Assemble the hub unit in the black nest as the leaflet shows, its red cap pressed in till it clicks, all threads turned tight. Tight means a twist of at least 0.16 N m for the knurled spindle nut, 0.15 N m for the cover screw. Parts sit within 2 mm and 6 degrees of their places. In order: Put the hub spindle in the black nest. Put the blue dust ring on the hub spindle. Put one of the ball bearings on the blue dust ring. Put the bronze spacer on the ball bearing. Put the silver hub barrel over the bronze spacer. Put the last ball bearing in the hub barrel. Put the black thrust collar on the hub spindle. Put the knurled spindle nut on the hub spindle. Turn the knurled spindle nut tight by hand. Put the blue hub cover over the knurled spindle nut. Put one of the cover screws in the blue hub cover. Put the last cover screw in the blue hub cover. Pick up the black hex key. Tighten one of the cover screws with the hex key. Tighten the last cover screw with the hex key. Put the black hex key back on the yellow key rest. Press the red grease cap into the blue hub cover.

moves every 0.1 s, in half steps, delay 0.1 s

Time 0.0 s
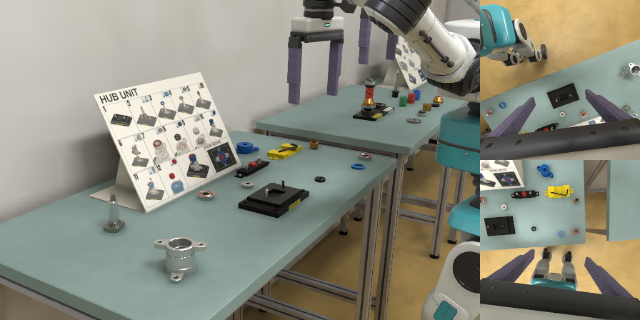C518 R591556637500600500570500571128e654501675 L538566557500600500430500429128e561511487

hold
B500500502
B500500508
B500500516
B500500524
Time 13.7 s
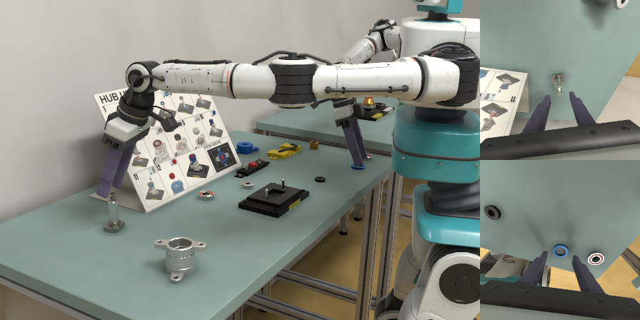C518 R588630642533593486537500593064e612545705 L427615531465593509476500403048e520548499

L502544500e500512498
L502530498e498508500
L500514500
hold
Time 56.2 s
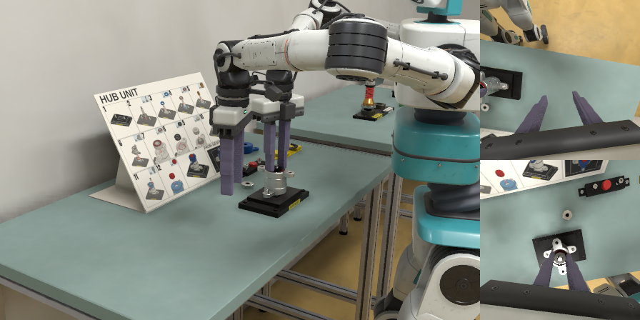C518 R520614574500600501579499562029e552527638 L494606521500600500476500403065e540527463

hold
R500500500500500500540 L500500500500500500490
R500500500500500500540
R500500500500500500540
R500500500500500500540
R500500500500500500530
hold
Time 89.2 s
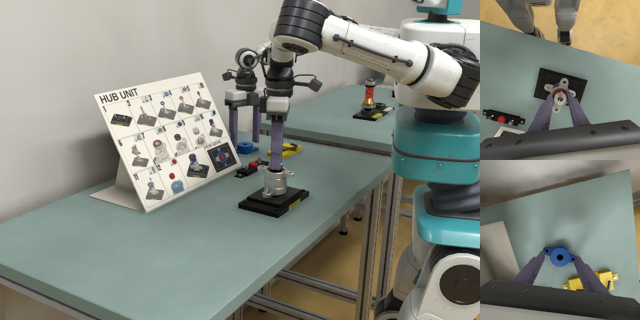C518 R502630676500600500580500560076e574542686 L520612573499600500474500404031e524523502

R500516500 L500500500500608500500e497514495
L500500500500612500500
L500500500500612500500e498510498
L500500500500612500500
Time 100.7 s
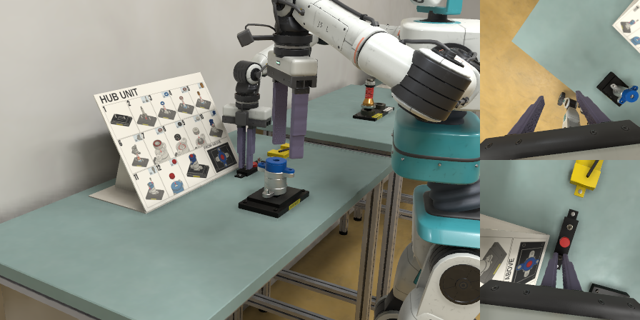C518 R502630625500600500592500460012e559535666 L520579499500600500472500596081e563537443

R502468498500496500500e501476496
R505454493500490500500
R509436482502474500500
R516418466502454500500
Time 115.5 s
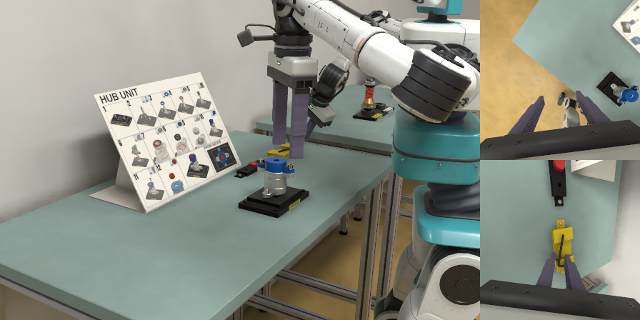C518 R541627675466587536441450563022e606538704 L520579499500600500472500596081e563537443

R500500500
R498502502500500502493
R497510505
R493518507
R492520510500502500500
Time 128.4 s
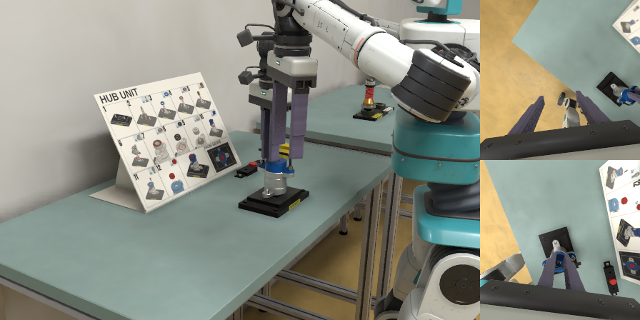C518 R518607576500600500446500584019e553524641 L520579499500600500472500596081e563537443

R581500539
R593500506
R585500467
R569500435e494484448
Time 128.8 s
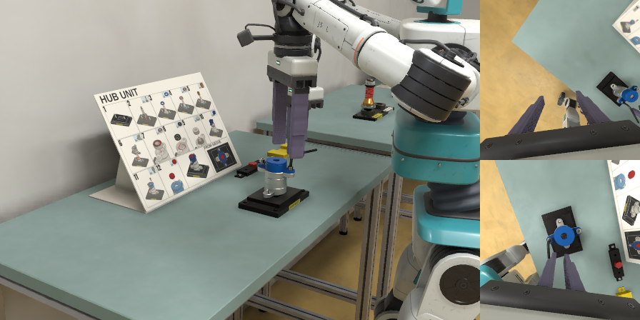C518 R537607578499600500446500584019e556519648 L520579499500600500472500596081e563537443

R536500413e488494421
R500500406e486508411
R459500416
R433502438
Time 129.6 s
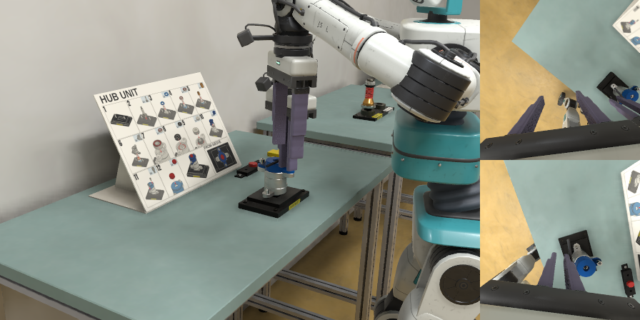C518 R523607556501600500446500584019e552526624 L520579499500600500472500596081e563537443

R485486505
R503476504
R514470522504500497500
R521474543505500493500
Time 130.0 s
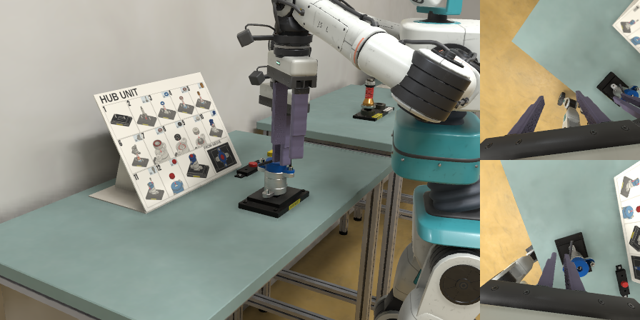C518 R523602558501600501446500584019e552523626 L520579499500600500472500596081e563537443

R520494549504500491500
R517516544505500493500
R511528524503500495500e498506513
R504530507502500498500
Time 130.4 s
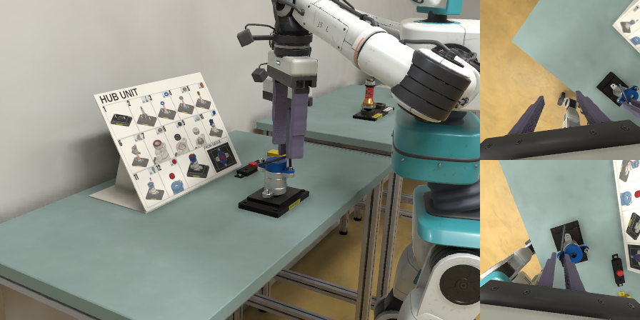C518 R526604567506600504446500584019e552523632 L520579499500600500472500596081e563537443

R500520500
hold
hold
hold
hold
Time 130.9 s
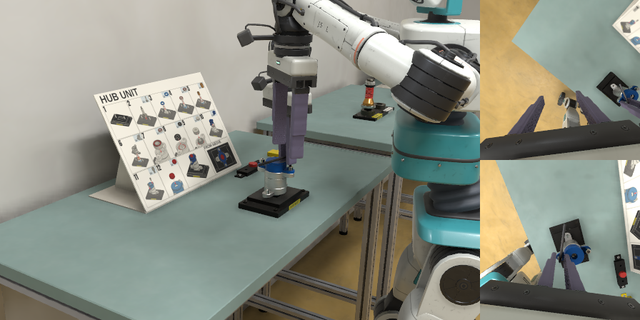C518 R526607567506600504446500584019e552524632 L520579499500600500472500596081e563537443

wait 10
R500500500500500500481
hold
hold
hold
hold
hold
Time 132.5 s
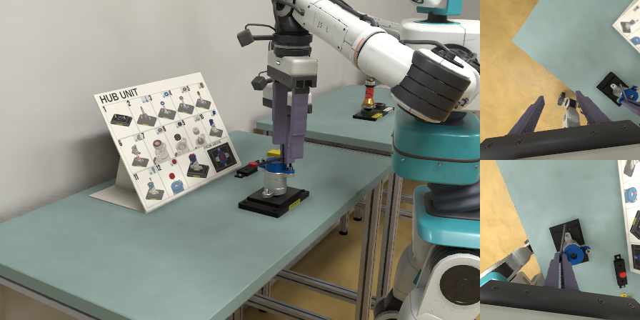C518 R526607567506600504446500584005e552524632 L520579499500600500472500596081e563537443

R500500502498516502500
R499500504497544505500
R499498504497564507500
R499500504498570509500
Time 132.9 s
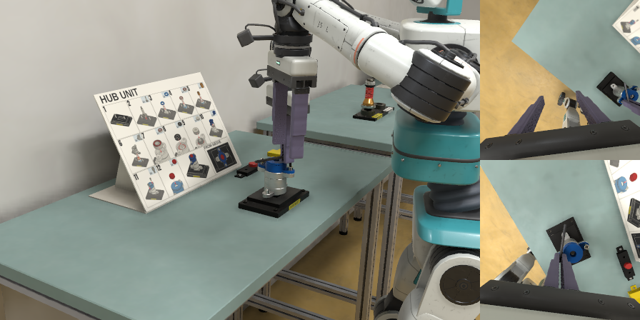C518 R526606568504600501473500596005e553522634 L520579499500600500472500596081e563537443

R499500506500570508500e510472508
R499500506499568504500
R499500506500566500500
R501500504500562500500
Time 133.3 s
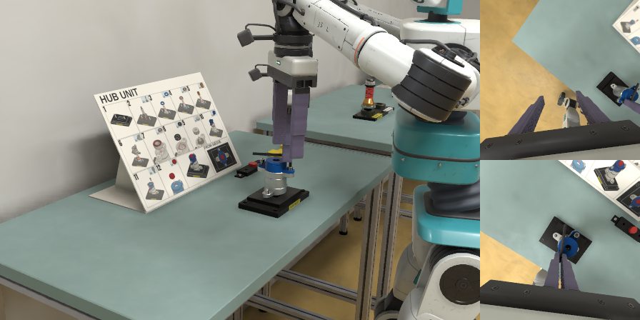C518 R526606569500600500524500597005e554518635 L520579499500600500472500596081e563537443

R501500504500558500500
R501500504500556500500e507482495
R501500504500544500500
R500500502500522500500
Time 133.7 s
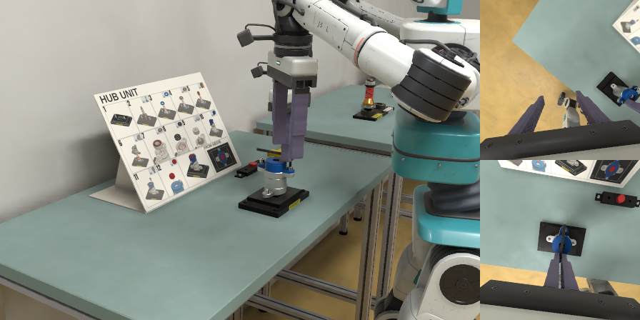C518 R527606570500600500558500581005e556515634 L520579499500600500472500596081e563537443

hold
hold
R498500500498492500500
R498500498500482500500
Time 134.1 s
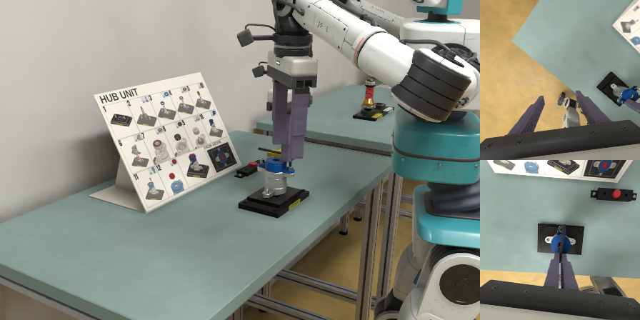C518 R527606570500600500558500582005e556515635 L520579499500600500472500596081e563537443

R500496498500482500500
R500490498500486500500
R498480500500492500500
R495474503500496500500
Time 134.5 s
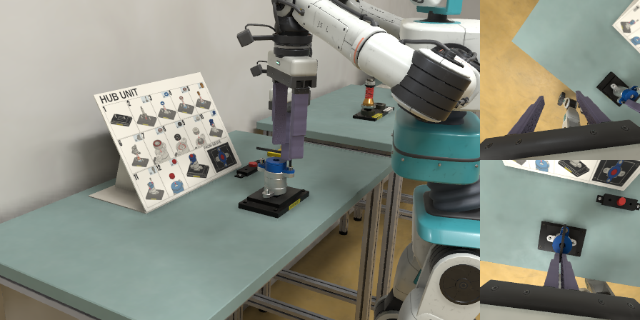C518 R526604569500600500549500587005e556515635 L520579499500600500472500596081e563537443

R471480518500494502500
R444488536500488502500
R431496544500486500500
R433500542500488502500
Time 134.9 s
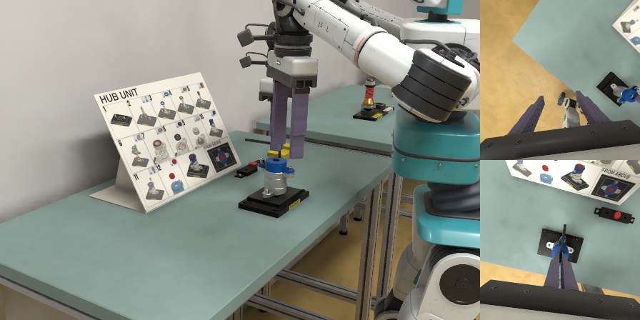C518 R516601576500600500542500591005e555517638 L520579499500600500472500596081e563537443

R456508527500492502500
R480512512500496502500
R493510504
hold
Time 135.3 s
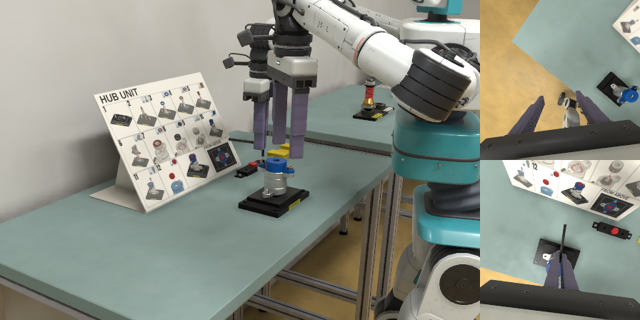C518 R510603580499600500538500592005e554520639 L520579499500600500472500596081e563537443

hold
hold
R502500498
R502502498
R502502498
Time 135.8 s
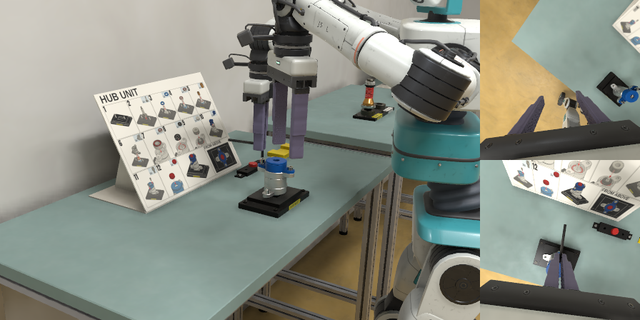C518 R510603580499600500538500592005e554520639 L520579499500600500472500596081e563537443

hold
hold
R500502500e501494496
hold
R498504500
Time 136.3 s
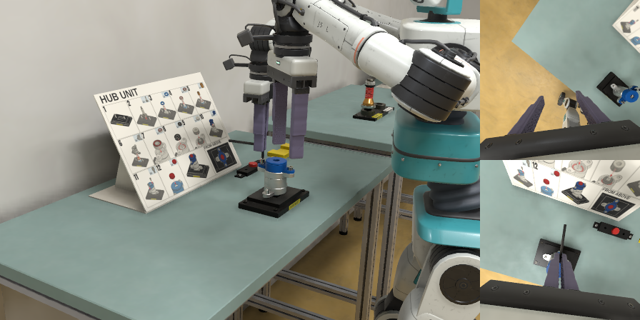C518 R510604580499600500538500592005e554519639 L520579499500600500472500596081e563537443

R500506500
R500506500
R500506500
hold
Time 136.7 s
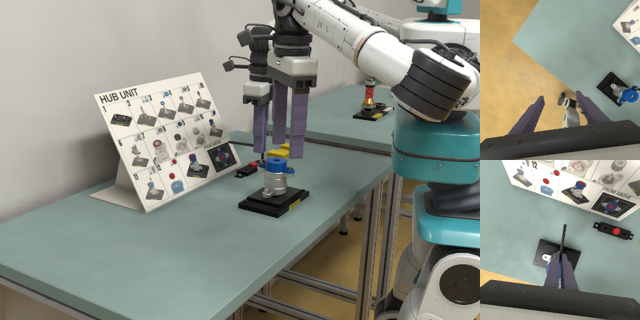C518 R510605580499600500538500592005e554520639 L520579499500600500472500596081e563537443

hold
hold
R500500500500500500514
hold
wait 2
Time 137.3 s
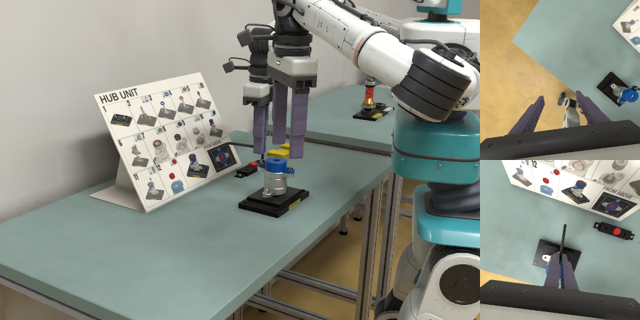C518 R510605580499600500538500592018e554520639 L520579499500600500472500596081e563537443

hold
hold
R500492500
R500478500
R495466497500488500500
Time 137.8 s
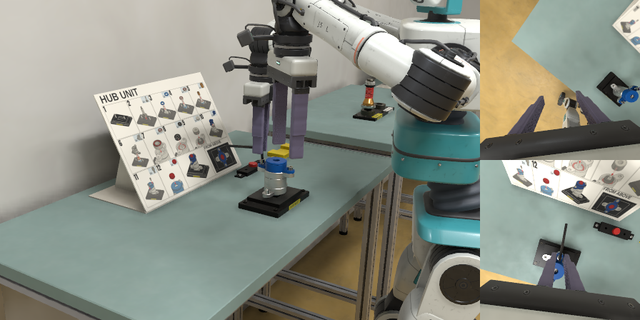C518 R510603580499600500538501592019e554519639 L520579499500600500472500596081e563537443

R488460490500466500500
R478472480500442500500
R466492474502424500500
R464514473502414498500
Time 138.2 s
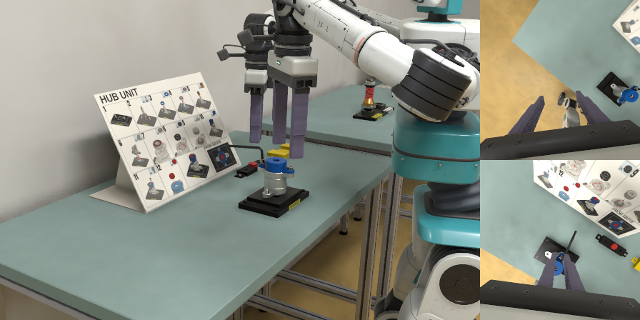C518 R505597576499600500499500600019e553522634 L520579499500600500472500596081e563537443

R469528476500410498500
R478536484500426500500
R490536492500456502500
R493526505500480502500
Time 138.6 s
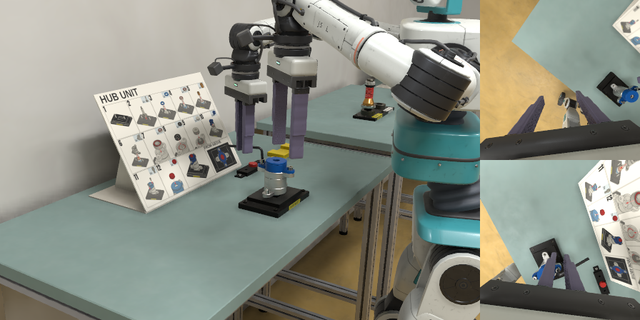C518 R500604572501600500449500586019e550530628 L520579499500600500472500596081e563537443

R489512525
R491504545e503490534
R500500561
R522498569
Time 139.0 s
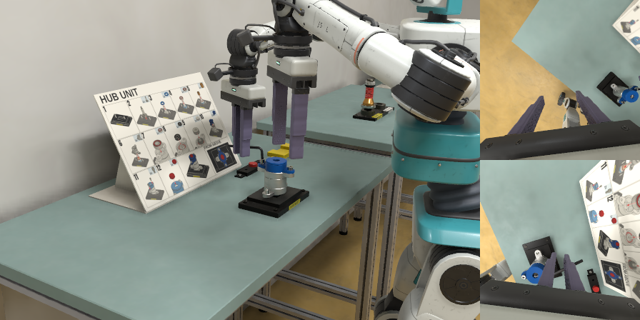C518 R499606581500600500446500584019e551529635 L520579499500600500472500596081e563537443

R551500571
R576500552
R591500518
R591500478
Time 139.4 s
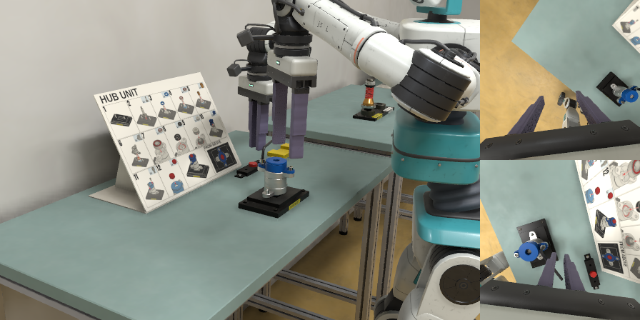C518 R514606591499600500447500584019e556524653 L520579499500600500472500596081e563537443

R576500442
R547500417e488488441
R509500404e481500416
R470500412e480516410
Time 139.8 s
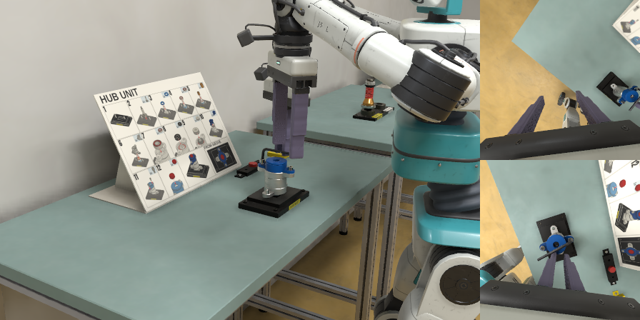C518 R524606575499600500447499585019e554522642 L520579499500600500472500596081e563537443

R437502431e483528416
R413500464e489530433
R407500502
R416502541
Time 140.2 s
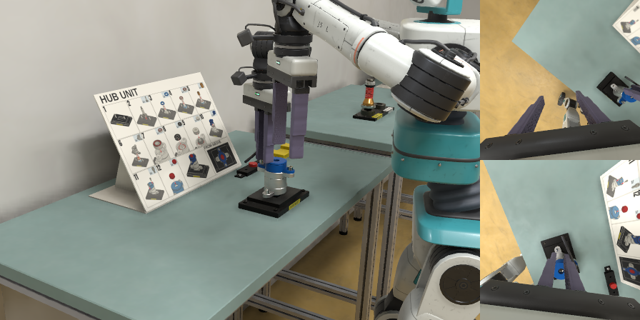C518 R507606567501600500447500585019e551528627 L520579499500600500472500596081e563537443

R435502572
R469500590
R511500596
R547500580
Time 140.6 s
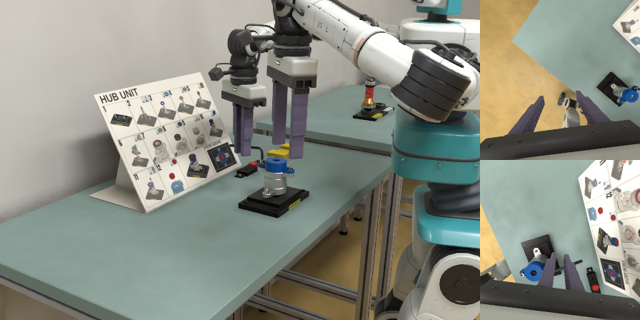C518 R501606585500600500446500584019e552529640 L520579499500600500472500596081e563537443

R576500554
R591500517e523470556
R592500480e513472516
R575500444e500482478
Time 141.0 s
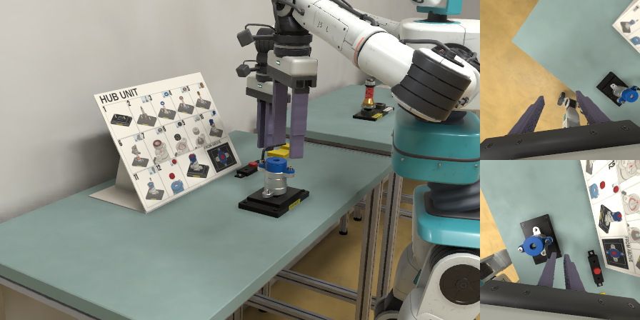C518 R519606589499600500447500585019e556522653 L520579499500600500472500596081e563537443

R547500417e486494442
R510500406e480504418
R470500410e480516408
R437502431
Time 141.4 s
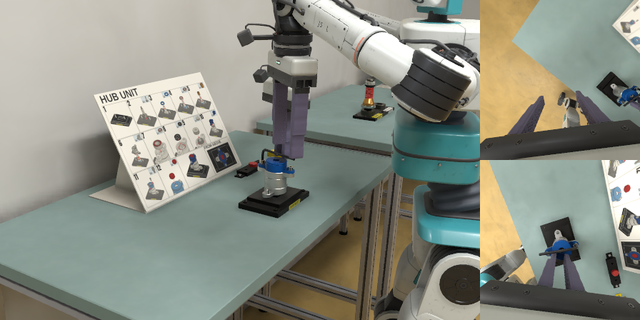C518 R522606571500600501447500585019e553523637 L520579499500600500472500596081e563537443

R413502462
R407500502
R414500542
R439502571
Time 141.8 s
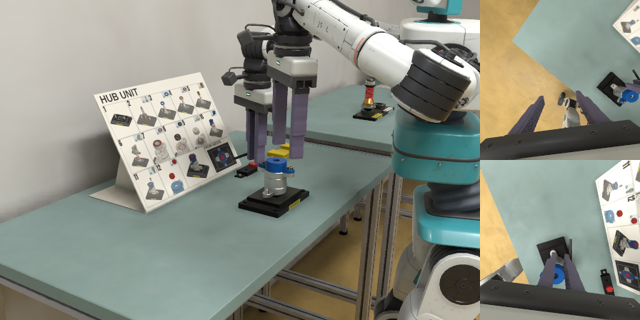C518 R503606570501600500446500584019e550530627 L520579499500600500472500596081e563537443

R469502592
R510500592
R549498580e522468600
R552498555
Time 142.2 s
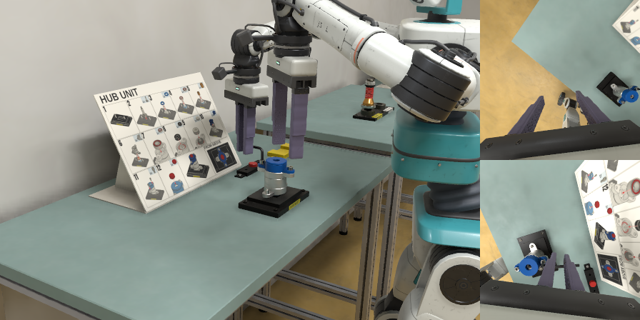C518 R504606589499600500446500584019e553527645 L520579499500600500472500596081e563537443

R527500525
R507502505
hold
hold
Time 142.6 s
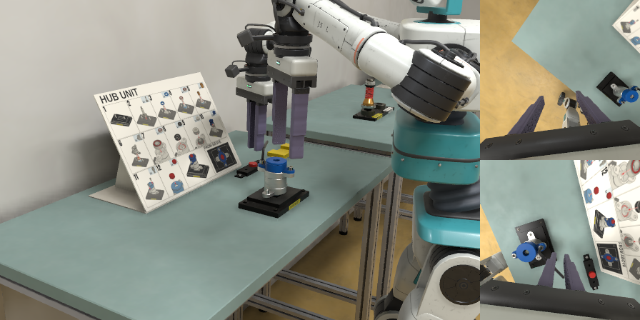C518 R508607592500600500446500584019e554525650 L520579499500600500472500596081e563537443

R523500502
R547500501
R568498482
R575498458
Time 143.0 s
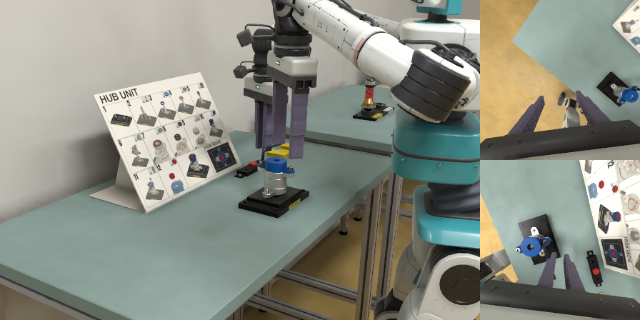C518 R517606591499600500447500585019e556523653 L520579499500600500472500596081e563537443

R558500431
R527502411
R488502409e481508414
R455500419e482518410
